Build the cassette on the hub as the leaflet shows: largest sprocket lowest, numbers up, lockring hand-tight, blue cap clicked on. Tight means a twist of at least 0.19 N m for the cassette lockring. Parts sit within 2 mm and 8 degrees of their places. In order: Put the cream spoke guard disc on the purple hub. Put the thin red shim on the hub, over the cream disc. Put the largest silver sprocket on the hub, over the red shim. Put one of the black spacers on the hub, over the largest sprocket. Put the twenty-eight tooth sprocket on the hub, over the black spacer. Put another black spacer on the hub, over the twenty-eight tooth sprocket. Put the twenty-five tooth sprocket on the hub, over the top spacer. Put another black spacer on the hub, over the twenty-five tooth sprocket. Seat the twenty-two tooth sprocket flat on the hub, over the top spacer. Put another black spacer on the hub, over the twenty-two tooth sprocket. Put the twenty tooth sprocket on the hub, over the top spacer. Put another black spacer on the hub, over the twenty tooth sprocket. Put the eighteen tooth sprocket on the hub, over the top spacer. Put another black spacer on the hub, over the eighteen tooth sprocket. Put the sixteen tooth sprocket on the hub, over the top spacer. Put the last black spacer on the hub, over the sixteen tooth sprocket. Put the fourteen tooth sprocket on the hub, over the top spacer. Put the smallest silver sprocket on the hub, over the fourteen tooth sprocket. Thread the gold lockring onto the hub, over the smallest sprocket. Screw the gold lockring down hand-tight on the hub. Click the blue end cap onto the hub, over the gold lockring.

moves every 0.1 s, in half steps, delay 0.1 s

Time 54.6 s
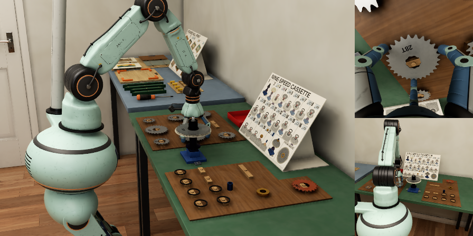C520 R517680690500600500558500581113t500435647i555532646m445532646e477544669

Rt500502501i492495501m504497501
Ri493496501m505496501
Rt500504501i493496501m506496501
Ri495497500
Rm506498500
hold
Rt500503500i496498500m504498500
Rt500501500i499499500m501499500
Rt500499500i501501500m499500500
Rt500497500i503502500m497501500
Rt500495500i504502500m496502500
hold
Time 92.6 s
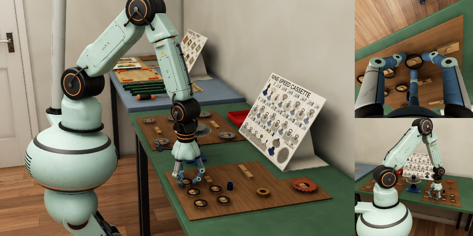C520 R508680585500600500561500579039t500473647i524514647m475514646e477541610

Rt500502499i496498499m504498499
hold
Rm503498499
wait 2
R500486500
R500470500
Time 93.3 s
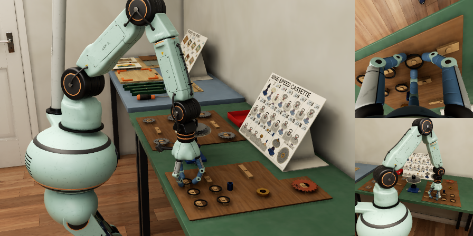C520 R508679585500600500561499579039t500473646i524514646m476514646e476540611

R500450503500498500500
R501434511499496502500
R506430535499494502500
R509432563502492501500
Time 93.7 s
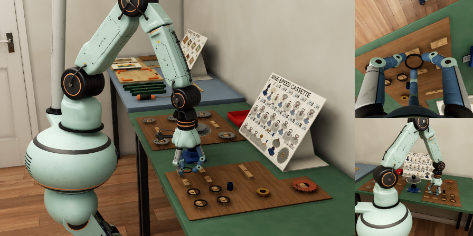C520 R509666588500600500559500581039t500473646i524514646m476514646e469532617

R510434577502490501500
R511438580500490500500
R511438583500490500500
R512440581502492501500
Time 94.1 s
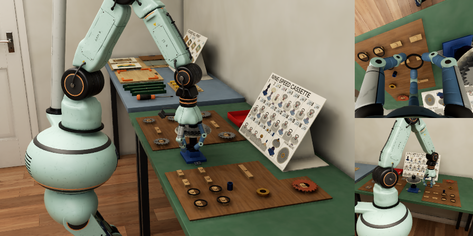C520 R511652605500600499553501585039t500473646i524514646m476514646e459524629

R512440581502492501500
R511440583503492500500
R511446586502490497500
R510456587502490494500
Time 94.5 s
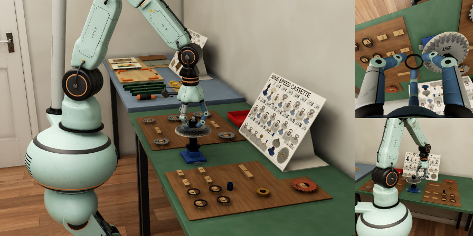C520 R513639623501600499547500588039t500473646i524514646m476514646e449519637

R506474589502492484500
R502494581503494477500
R501514560504496482500
R501530534503498490500
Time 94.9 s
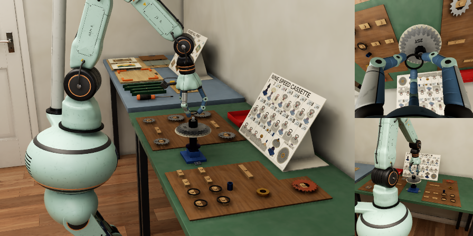C520 R514637640513599500542494590039t500473646i524514646m476514646e442517641

R502536514
R500534503
R500520500
hold
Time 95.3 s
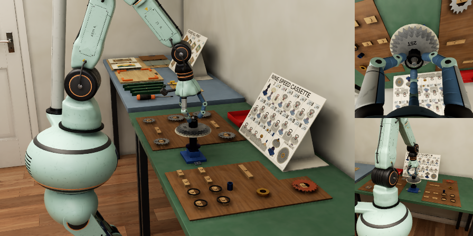C520 R515643642515599501542492590039t500473646i524514646m476514646e446518642

hold
R500504500
R500508500503498500500
R500506500
R500504500500500500500
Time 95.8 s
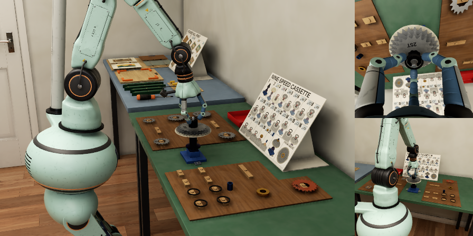C520 R515645642516599503541491591039t500473646i524514646m476514646e447519642

R503502502
R506502502
R506502499
R504502498
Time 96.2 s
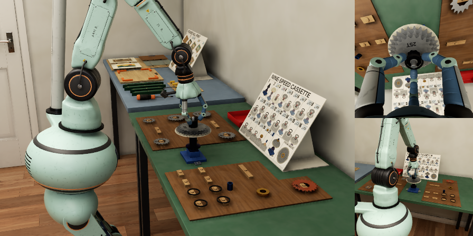C520 R516645642516599502541491591039t500473646i524514646m476514646e448519642

R504500501499500507500
R504500501499500514500
R504502501498500519500
R503502500498500522500
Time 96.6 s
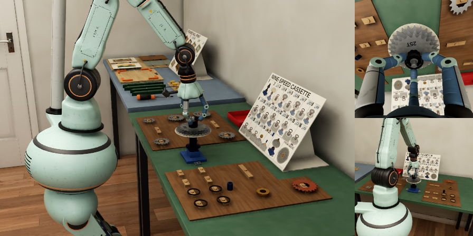C520 R516645642509600502542495591039t500473647i524514647m476514646e452521642

R503502500499500514500
hold
hold
R500506500
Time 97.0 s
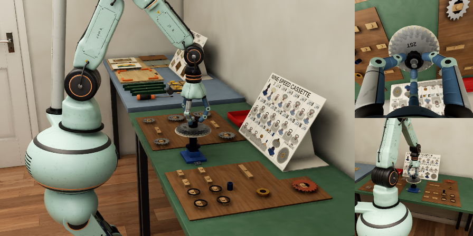C520 R516646642500600501542499591039t500473647i524514647m476514646e455522642

R500516500
R500520500
R500518500t500502499i497498499m502500499
R500510500t500501500i499499500m501500500
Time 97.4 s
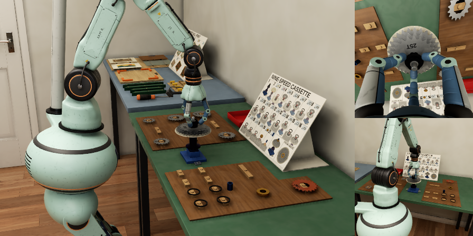C520 R516649642500600501542499591039t500473647i524514647m476514646e457523642

Rt500499500i501501500m499500500
Rt500496500i503502500m497501500
Rt500494500i505503500m495502500
Rt500493500i505503500m495503500
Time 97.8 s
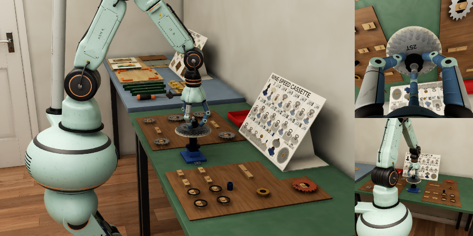C520 R516649642500600501542499591041t500472647i525514647m475514646e457523642

Rt500496500i503502500m497502500
hold
hold
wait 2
R500484500t500488500i510506500m489506500
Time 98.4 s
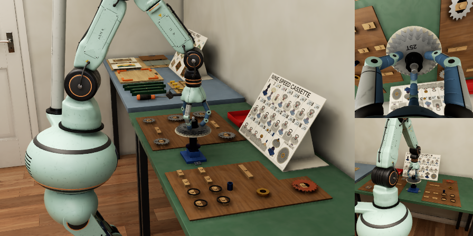C520 R516649642500600501542499591052t500466647i530517647m471517646e457523642

R499464502499500502500t500476500i521512500m479512500
R499442507t500476500i521512500m479512500
R502432520500504500500
R507452552500516500500
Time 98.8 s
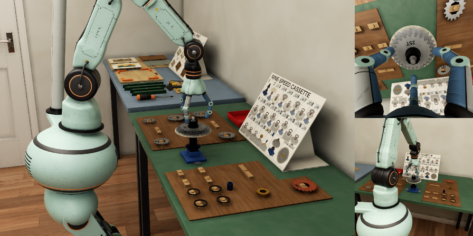C520 R516638644500600501543499590098t500442647i549528647m451528647e450520642

R511484583499528502500
R515506601499524502500
R513518602500514500500
R512526601502508501500
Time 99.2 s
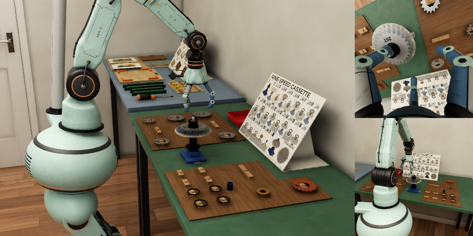C520 R519637664500600499557501582103t500440647i551530647m449529647e453522648

R510530600503506500500
R512534601501504498500
R512534601501504498500
R513532600503504500500
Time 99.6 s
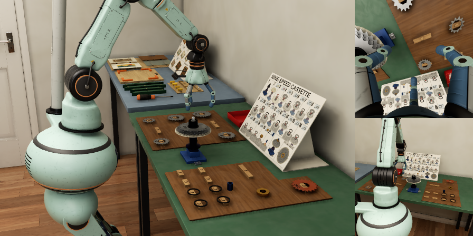C520 R522644686500600499560501580103t500440647i551530647m449529647e460527658

R512532601503504500500
R513532602502504501500
R513532600500504500500
R512532601501504498500
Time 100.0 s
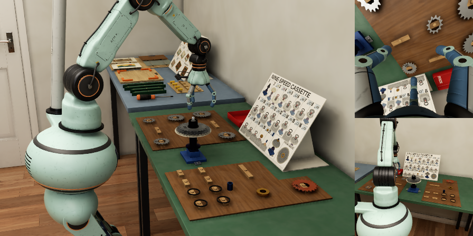C520 R524651708499600499563501578103t500440647i551530647m449529647e467536670

R512532598503506500500
R510532600503506500500
R512532601
R512532601501504498500
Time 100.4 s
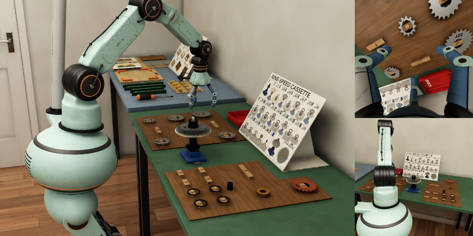C520 R527657730500600499566501575103t500440647i551530647m449529647e472548682

R513532600501504498500
R515532601503504500500
R513534600503504500500
R511538590501504498500
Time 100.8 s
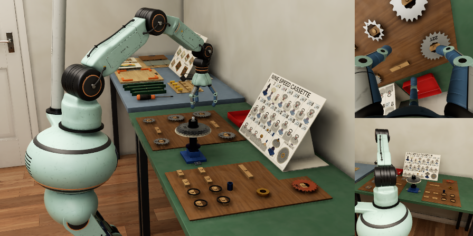C520 R530664752499600500569501573103t500440647i551530647m449529647e476565695

R507542575501504498500
R507542546
R505538519
R502524504
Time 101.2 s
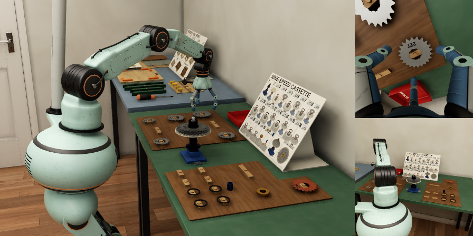C520 R531673763500600500570500571103t500440647i551530647m449529647e477580702

hold
R500500500
hold
R500502500
R500512500
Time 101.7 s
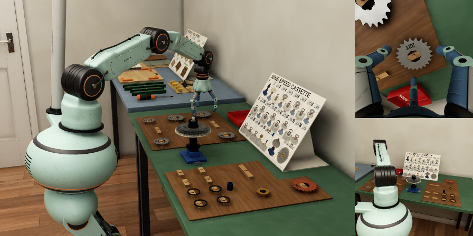C520 R531674763500600500570500572103t500440647i551530647m449529647e477581702

R502524501
R502530501
R500528500
R500514500
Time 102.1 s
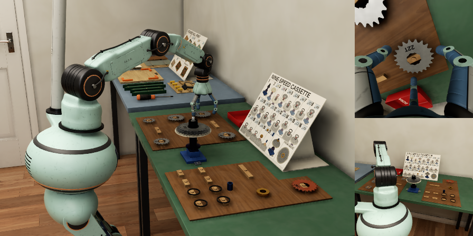C520 R531679763500600500570500572103t500440647i551530647m449529647e478584703

hold
hold
Rt500507500i496498500m505498500
hold
Rm505497500
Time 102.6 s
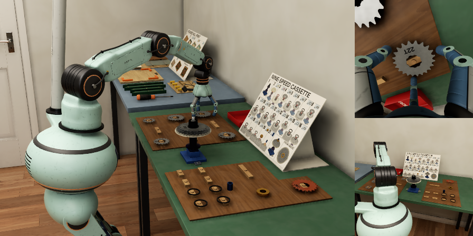C520 R531680763500600500570500572098t500443647i550529647m450529647e478585703

Rt500502500i496498500m504497500
Ri496498500m504497500
Rt500496500i496498500m504497500
Ri496497500m504498500
